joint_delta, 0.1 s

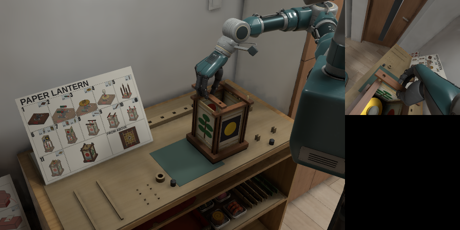R joints 105 74 -104 126 103 -51 -16, 424 -152 263, 2 2 -100, 45 89 2, 15, tips 16 32 124, 24 61 125, 6 61 125, -11 43 56, -22 42 51. Torso joints 700. Base. Camera 50 780 881, 39 -71 -58, -88 -48 0

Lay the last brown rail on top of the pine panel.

R496501498500496504499486t500520493i498491497m499488494r500500500l500500500
